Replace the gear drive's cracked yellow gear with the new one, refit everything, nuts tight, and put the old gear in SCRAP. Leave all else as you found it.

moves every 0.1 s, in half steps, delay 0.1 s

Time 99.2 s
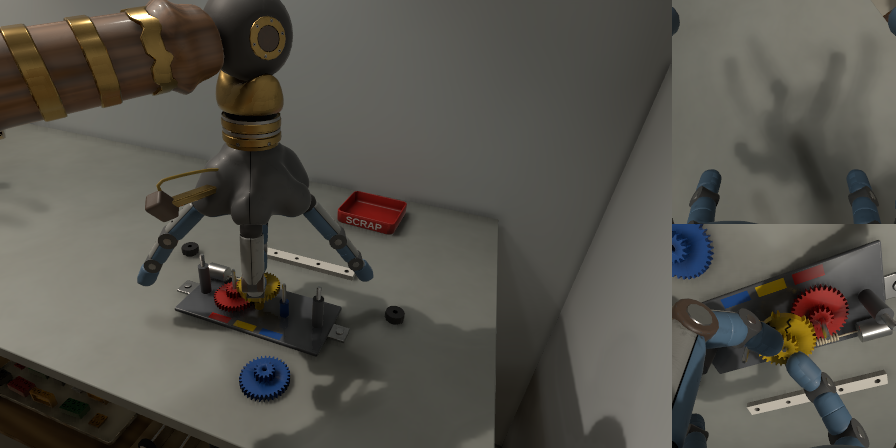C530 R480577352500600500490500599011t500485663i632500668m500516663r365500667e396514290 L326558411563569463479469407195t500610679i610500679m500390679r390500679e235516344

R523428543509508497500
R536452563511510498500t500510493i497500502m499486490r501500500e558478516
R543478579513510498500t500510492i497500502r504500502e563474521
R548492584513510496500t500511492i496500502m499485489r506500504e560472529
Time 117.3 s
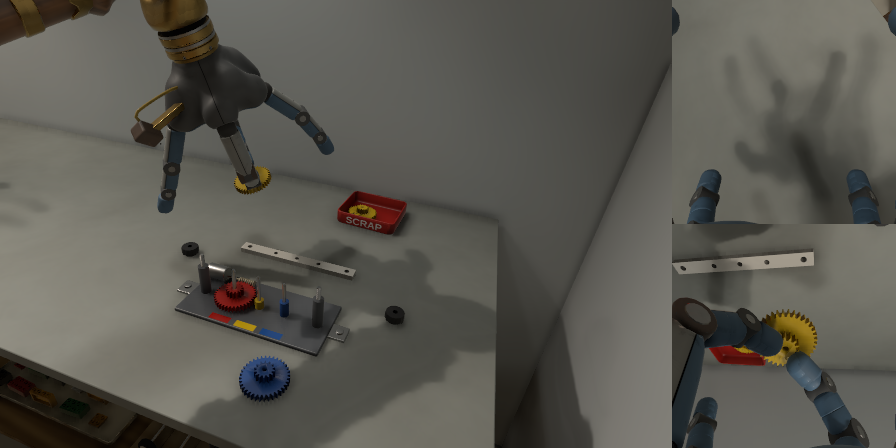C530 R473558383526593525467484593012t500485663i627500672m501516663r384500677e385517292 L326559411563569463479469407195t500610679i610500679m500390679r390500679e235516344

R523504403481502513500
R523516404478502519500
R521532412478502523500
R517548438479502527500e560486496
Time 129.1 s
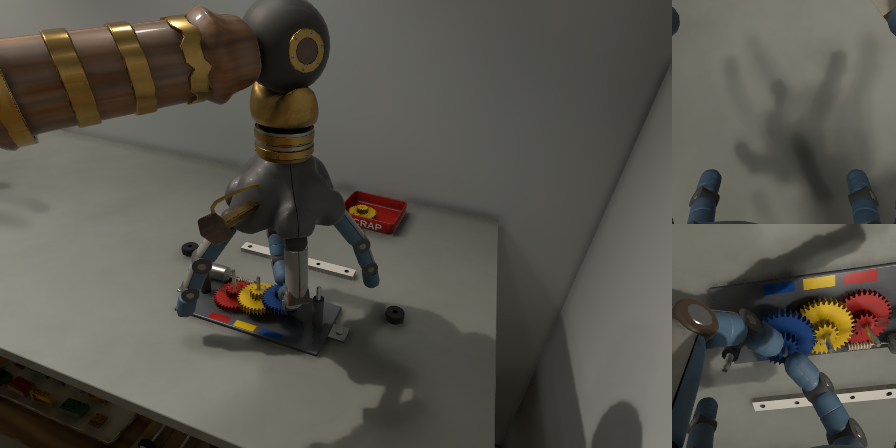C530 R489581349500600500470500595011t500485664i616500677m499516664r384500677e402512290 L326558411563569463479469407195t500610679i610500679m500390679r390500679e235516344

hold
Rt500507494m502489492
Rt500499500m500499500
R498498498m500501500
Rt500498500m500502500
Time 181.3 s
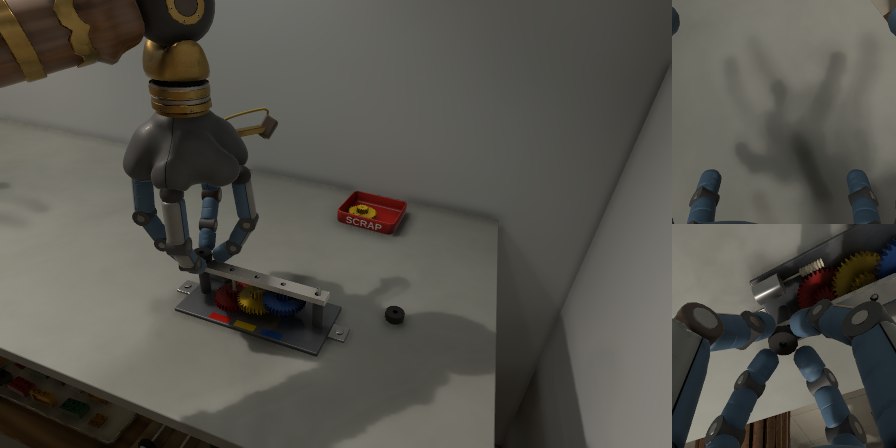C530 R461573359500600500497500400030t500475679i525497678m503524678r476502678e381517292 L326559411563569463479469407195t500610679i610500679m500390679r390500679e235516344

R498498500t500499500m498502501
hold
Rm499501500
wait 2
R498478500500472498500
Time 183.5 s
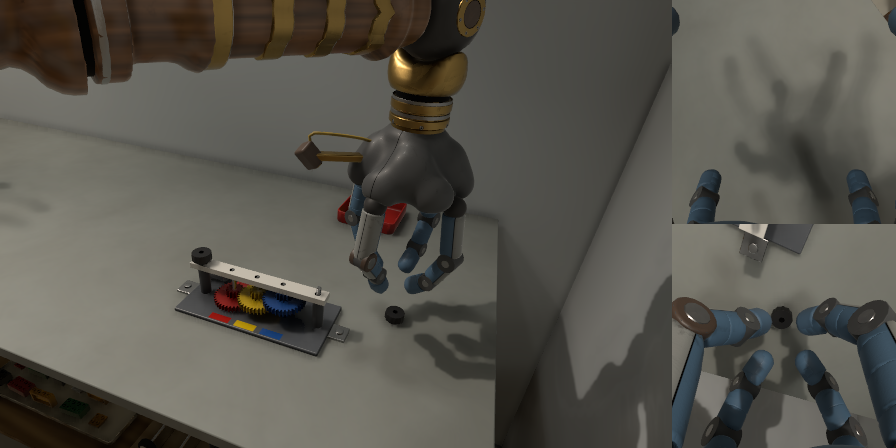C530 R523573350500600500561500579036t500472679i528500679m500528679r473500679e435492293 L326559411563569463480469407195t500610679i610500679m500390679r390500679e235516344

R502538500500436498500
R496514501502474498500
R496498499502494498500
R496496499
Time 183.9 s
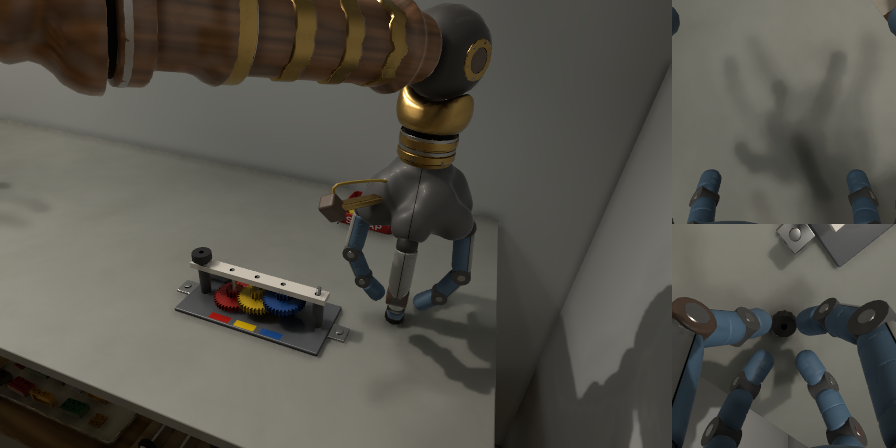C530 R525580350499600500527500596036t500472679i528500679m500528679r473500679e439489294 L326559412563569463479469407195t500610679i610500679m500390679r390500679e235516344

R496498499
R496508499
R496520499
R496528499
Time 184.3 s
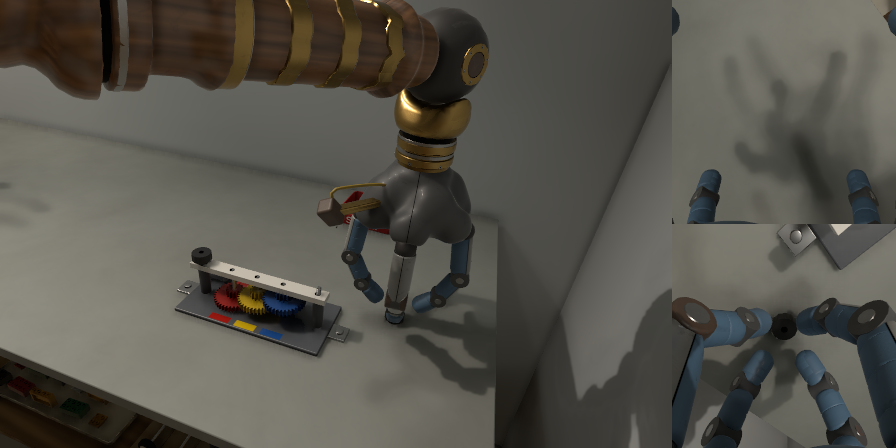C530 R524582350500600500527500596036t500472679i528500679m500528679r473500679e439489294 L326558411563569463479469407195t500610679i610500679m500390679r390500679e235516344

R496528499
R498518500
R496506499
hold
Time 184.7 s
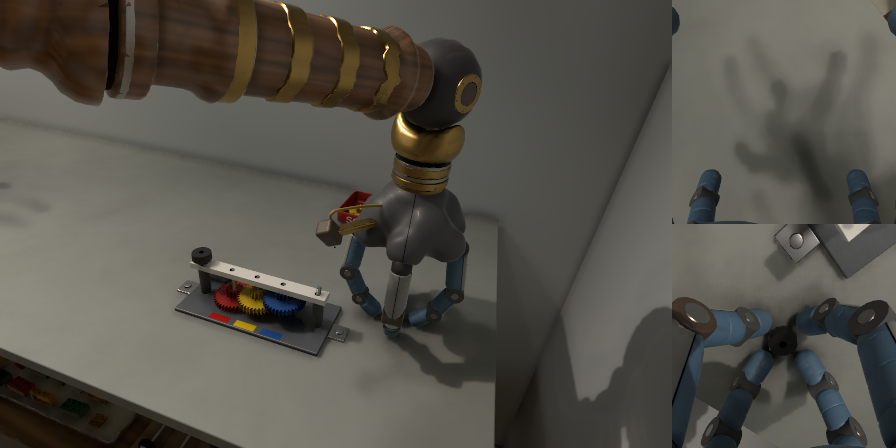C530 R524587351500600500527500596036t500472679i528500679m500528679r473500679e439488296 L326559412563569463479469407195t500610679i610500679m500390679r390500679e235516344

R496498497i499500500m500499500r501500500
Rt500504500i495500500m500495500r505500500
hold
Rt500504500i495500500m500495500r505500500
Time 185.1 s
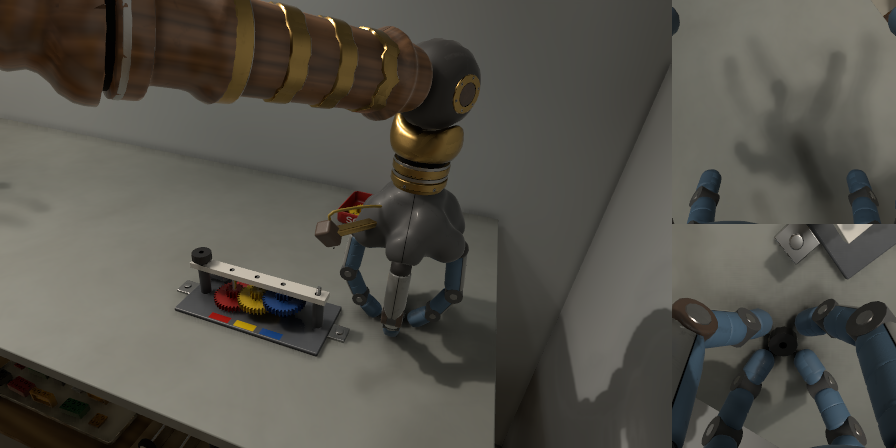C530 R524587350500600500527500596032t500474679i525500679m500526679r475500679e439488296 L326558411563569463479469407195t500610679i610500679m500390679r390500679e235516344

Rt500504500i495500500m500495500r505500500
Rt500504500i495500500m500495500r505500500
Rt500504500i495500500m500495500r505500500
Rt500501500i497500499m500498499r502500499
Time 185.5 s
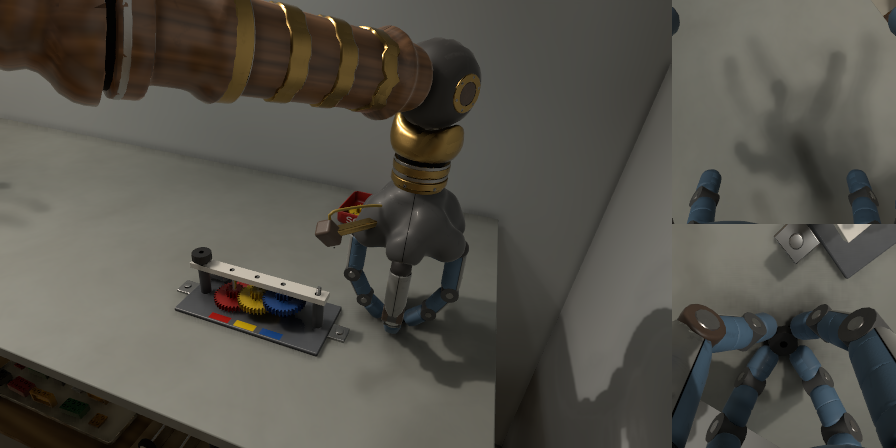C530 R524587350500600500527500596023t500478679i521500680m500521680r479500679e439488296 L326558411563569463479469407195t500610679i610500679m500390679r390500679e235516344

Rt500508495i486500492m500487492r513500492
Rt500515491i476500485m500477485r524500485
Rt500519488i471500481m500472482r529500481
hold
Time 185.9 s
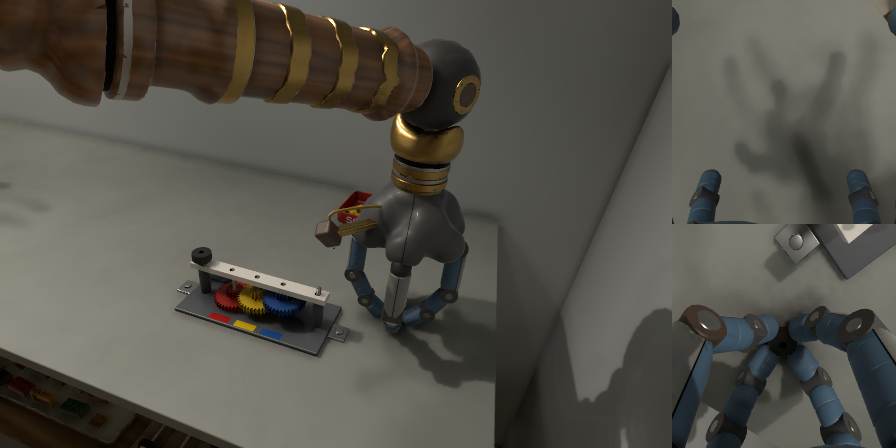C530 R524588350500600500527500596019t500480678i519500678m500518678r480499678e439488296 L326559411563569463479469407195t500610679i610500679m500390679r390500679e235516344

hold
Ri473499483
hold
R498486500500474500500
R498472500500436500500
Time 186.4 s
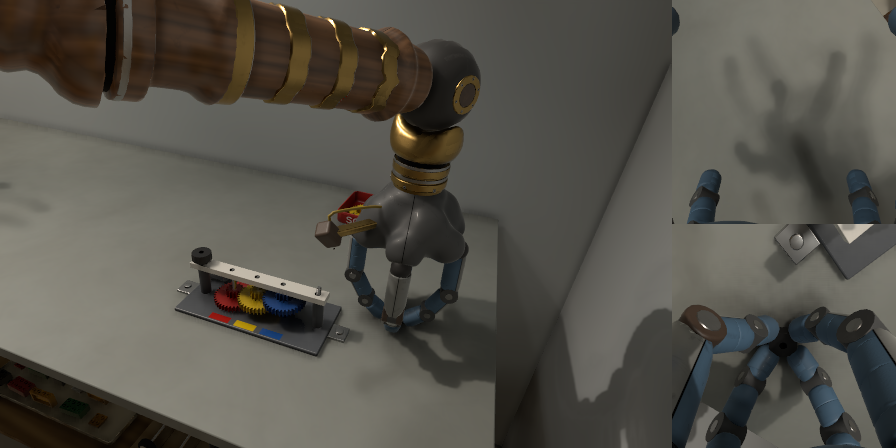C530 R524588350500600500527500596019t500480678i519501678m499518678r481499678e439488296 L326558411563569463479469407195t500610679i610500679m500390679r390500679e235516344

R498460498500414498500e512494476
R495452495500410500500e511494470
R485440495500412500500i473498483m502474484r528502483e506498467
R474432496500412500500e499504459
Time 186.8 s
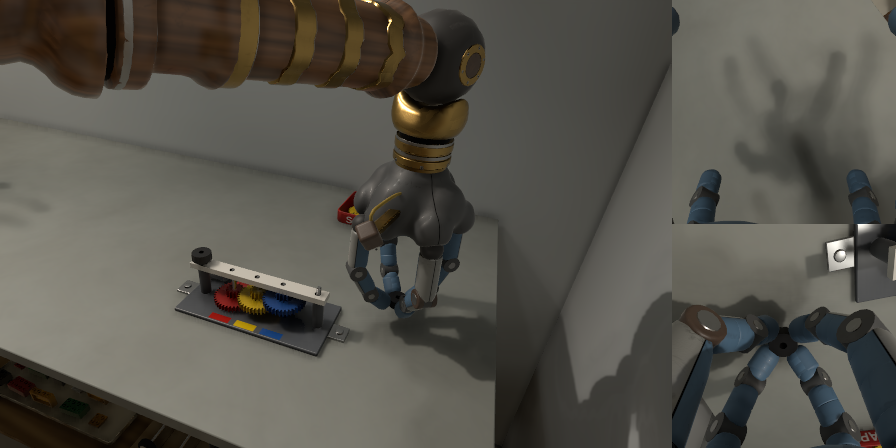C530 R524580350500600500469500595019t500480678i519501678m499518678r481499678e440488291 L326559411563569463479469407195t500610679i610500679m500390679r390500679e235516344

R457442490500412500500e490512454
R440460485500412502500
R428478483500412502500
R424492481500412502500
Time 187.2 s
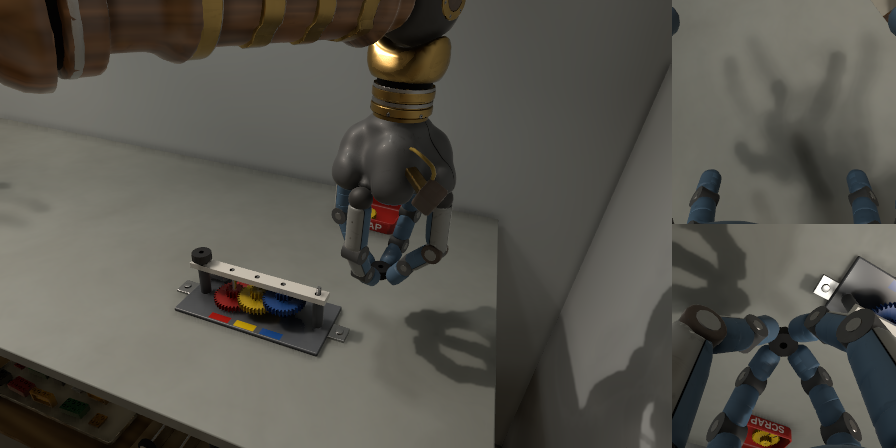C530 R516568349501600500416501555019t500480678i519500678m500519678r481500678e437492279 L326558411563569463479469407195t500610679i610500679m500390679r390500679e235516344

R432498484500412502500
R444502486500412502500e487506459
R465508490500420502500e504494468
R485514495500430502500e513486482
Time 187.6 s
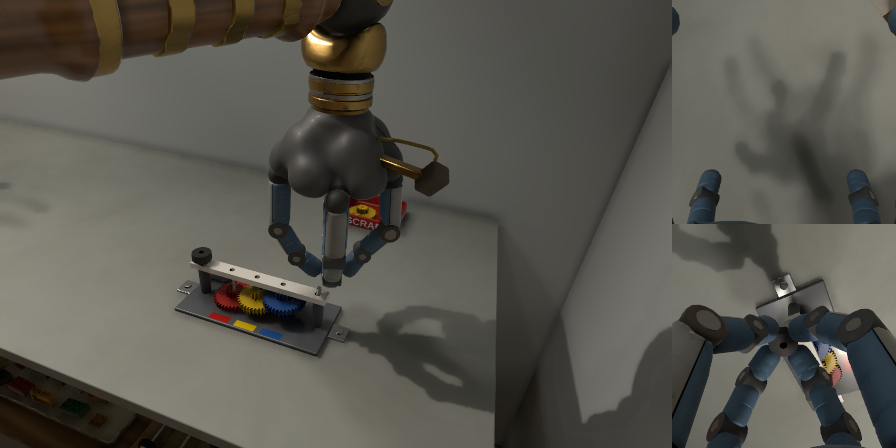C530 R500568345501600500402501482019t500480678i519500678m500519678r481500678e430496267 L326559411563569463479469407195t500610679i610500679m500390679r390500679e235516344

R496512497500454502500e516486493
hold
R498498500502498500500
hold
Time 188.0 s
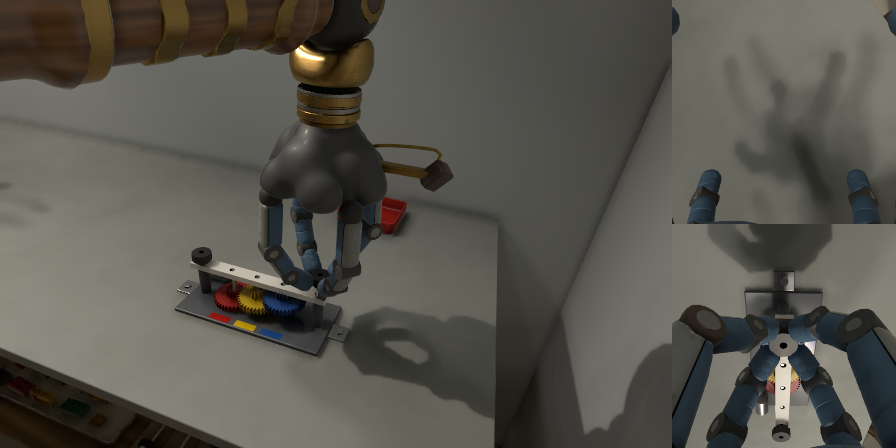C530 R499570345500600500410500456019t500480678i519500678m500519678r481500678e432495266 L326559411563569463479469407195t500610679i610500679m500390679r390500679e235516344

hold
R496500499
R496504499
R496506497
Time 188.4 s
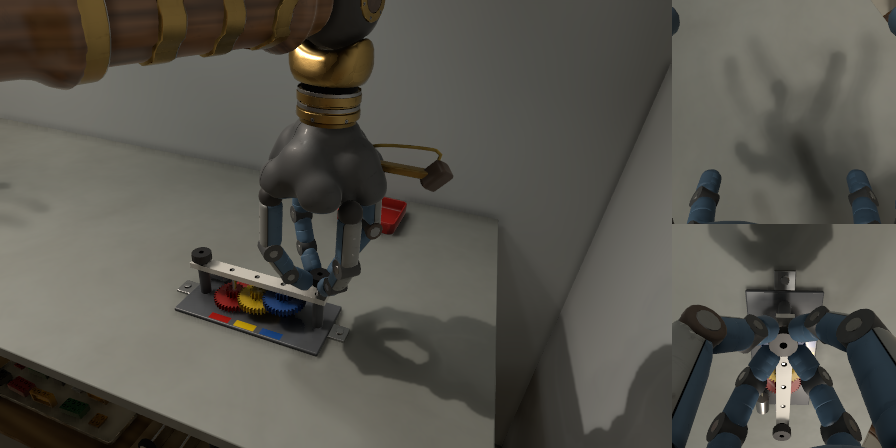C530 R499570345500600500410500456019t500480678i519500678m500519678r481500678e431495266 L326558411563569463479469407195t500610679i610500679m500390679r390500679e235516344

R498506498
R498506498
R498506500
R496504499
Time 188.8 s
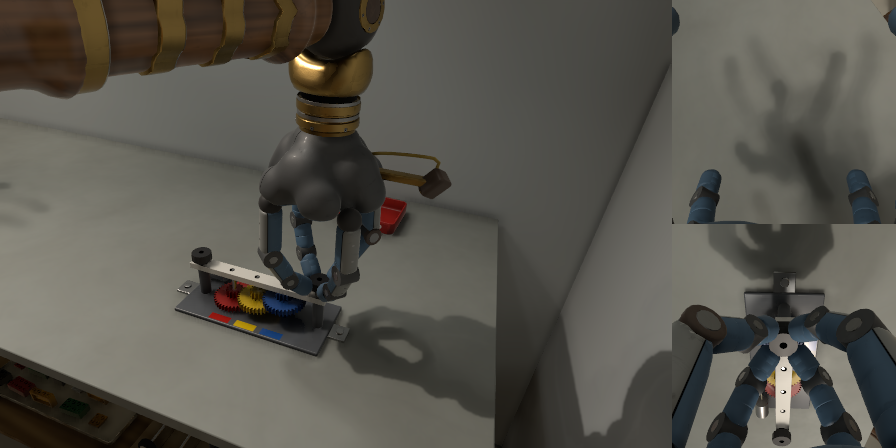C530 R499572345500600500410500456019t500480678i519500678m500519678r481500678e431495266 L326558411563569463479469407195t500610679i610500679m500390679r390500679e235516344

hold
hold
R498500500500546500500
R498500500500592500500
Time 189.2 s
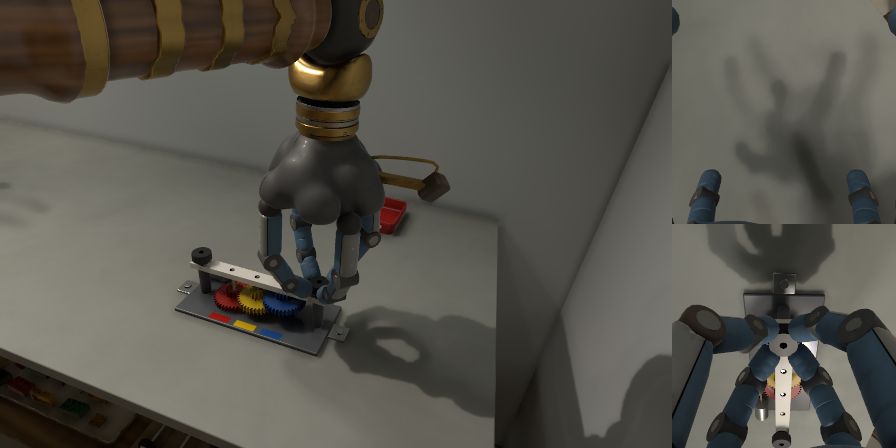C530 R499573345500600500410500456019t500480678i519500678m500519678r481500678e431495266 L326558411563569463479469407195t500610679i610500679m500390679r390500679e235516344

R496498499500606500500t500517490m500474484r528500482
R496500499498606500500
R498500500498604500500
R498500500500604500500
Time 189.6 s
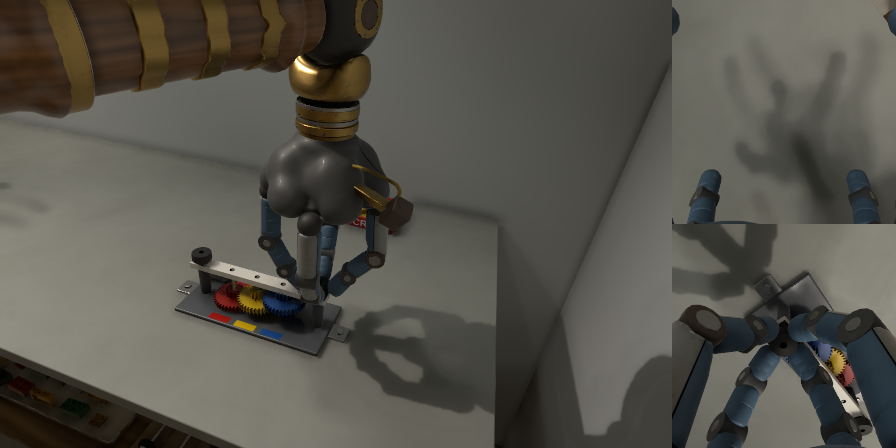C530 R499573345500600500404500529019t500480678i519500678m500519678r481500678e424501272 L326559411563569463479469407195t500610679i610500679m500390679r390500679e235516344

R498500500500604500500e481512525
R498500500500604500500
R498500500500602500500
R498500500498602500500
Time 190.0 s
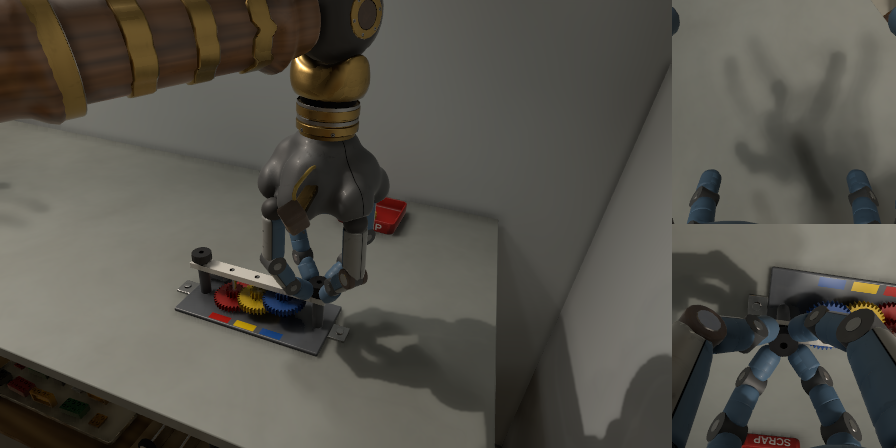C530 R499573345500600501454499589019t500480678i519500678m500518678r481500678e419504278 L326558411563569463479469407195t500610679i610500679m500390679r390500679e235516344

R498500500498602500500
R498500500500602500500e491506519
R498500500500600500500
R498500498500598500500
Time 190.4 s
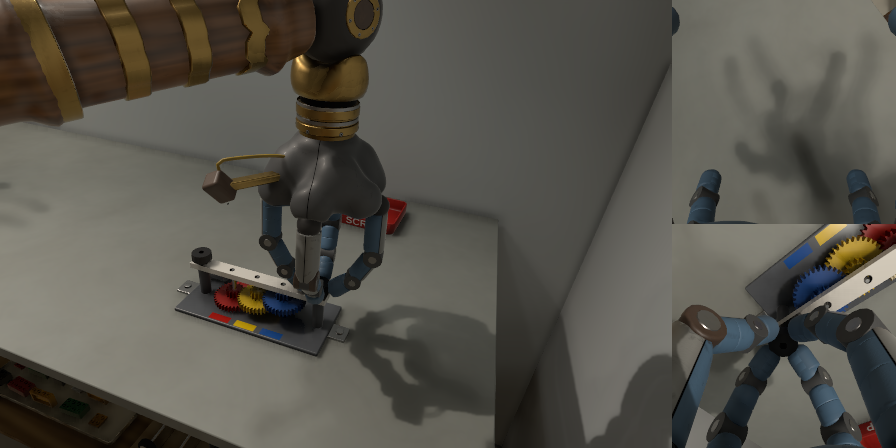C530 R499573345500600500539500592019t500480678i519500678m500519678r481500678e415507284 L326559411563569463479469407195t500610679i610500679m500390679r390500679e235516344

R498500500500598500500
R498500500500600500500
R498500500500600500500
R496500499500598500500i472500482m499475484r528499482e496502513
